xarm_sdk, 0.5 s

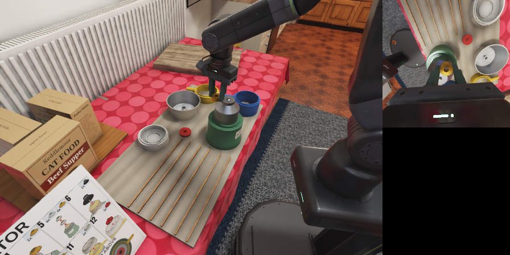R 466 -201 245, 1 0 -100, 85 -53 0, 33. Base. Camera 458 432 687, 11 -71 -69, -99 -15 0
arm.set_servo_cartesian([466.1, -201.2, 244.7, 179.7, -0.4, 58.2])
arm.set_gripper_position(253)
base.move(0.0, 0.0, 0.0)

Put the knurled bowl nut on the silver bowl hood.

arm.set_servo_cartesian([422.2, -226.7, 249.2, 179.9, -0.2, 68.8])
arm.set_gripper_position(0)
base.move(-0.1, 0.2, 0.0)
